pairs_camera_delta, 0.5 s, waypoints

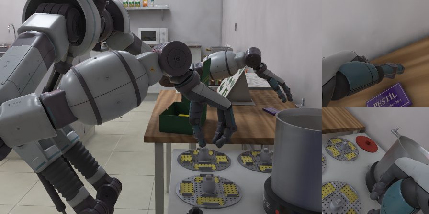R 131 87 858, 1 97 25, 97 -7 24, 21, tips 21 37 153, 30 78 154, 6 79 154. L 574 -32 1648, 0 97 25, -98 5 -19, 62, tips 97 -74 128, 33 -152 142, 6 -162 146. Base. Camera 492, -1 -97 -25

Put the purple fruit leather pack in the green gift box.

R: position x=+0 y=+0 z=+0 grip=-1 thumb thumb_x=+0 thumb_y=+0 thumb_z=+0 index index_x=+0 index_y=+0 index_z=+0 middle middle_x=+0 middle_y=+0 middle_z=+0 | L: position x=+0 y=+0 z=+0 grip=+57 thumb thumb_x=-76 thumb_y=+88 thumb_z=+24 index index_x=-3 index_y=+22 index_z=+10 middle middle_x=+0 middle_y=+32 middle_z=+8 | base forward=+0 left=+0 turn_left=+0.0
